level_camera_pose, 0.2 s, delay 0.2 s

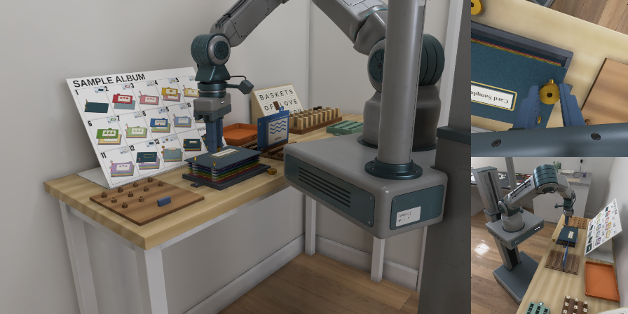R -59 238 890, -1 100 2, -36 1 -93, 23. Base. Camera 338, -1 29 96, 100 4 0
R485560473499600502464501407023 B500500500

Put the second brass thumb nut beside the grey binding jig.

R492560474500600501403500476000
